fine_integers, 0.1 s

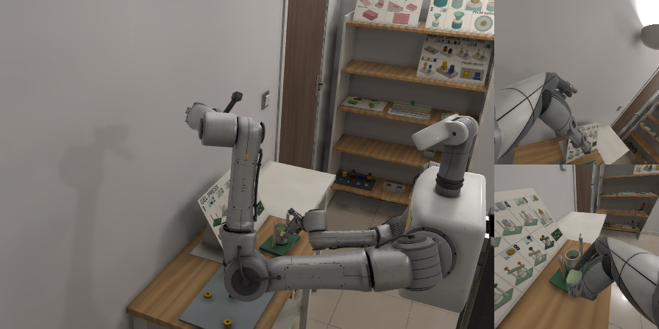R 592 -372 123, 59 5 -81, 7 -100 0, 17, tips 15 27 134, 16 72 135, 7 48 70, -11 45 62. L 651 110 767, -4 -89 -45, -98 13 -16, 104, tips 9 10 133, 25 -112 135, 7 -113 135, -11 -113 131. Base. Camera 101 1242 1252, 34 -83 -44, -92 -39 3
59159,-37237,12343,-29590,-1072,-9692,1722,1459,2651,13432,1642,7230,13529,741,4756,7005,-1071,4541,6216,65114,10959,76745,13773,-17267,10207,10370,877,989,13310,2491,-11247,13484,650,-11255,13531,-1137,-11326,13128,0,0,0

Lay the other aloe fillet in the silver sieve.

58856,-42000,13005,-29940,487,-9737,261,1458,3436,13222,1730,6494,13370,737,4757,7052,-1070,4545,6273,65107,10924,76744,13770,-17258,10211,10370,877,987,13311,2492,-11248,13484,650,-11252,13532,-1137,-11325,13128,4,3,0
